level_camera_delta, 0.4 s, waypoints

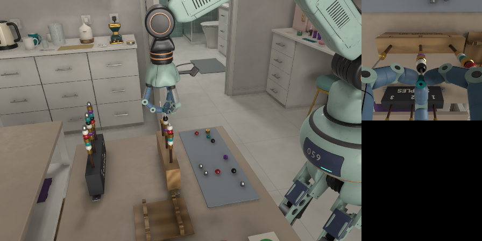R -57 364 719, -1 100 0, -32 -1 -95, 9, tips 0 -13 131, 11 6 131, -11 6 132. Base. Camera 562, -1 48 88, 100 3 0

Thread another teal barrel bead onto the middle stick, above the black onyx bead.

R500507502500500500491t500504497i494497496m506496496
